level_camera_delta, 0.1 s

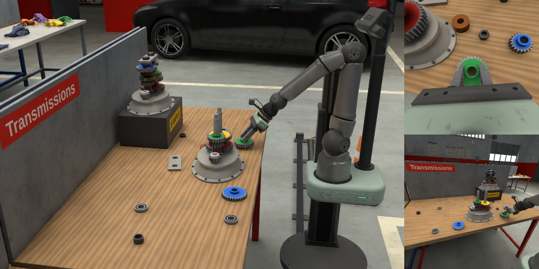R 174 821 1886, -66 75 -5, -6 1 100, 33. Camera 863, -1 39 92, 100 2 0

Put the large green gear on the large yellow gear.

R494458493501501501467
